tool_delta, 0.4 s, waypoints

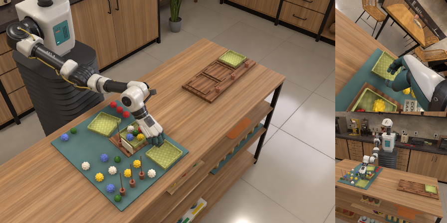R -56 1033 857, 0 100 0, 74 0 -67, 21, tips 15 29 125, 23 64 125, 6 65 125, -10 40 66, -21 39 60. Base. Camera 1095, 0 71 71, 100 0 0

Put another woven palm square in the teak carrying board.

R500500502t500500500i500501500m500500500r500500500l500500499 B500500500
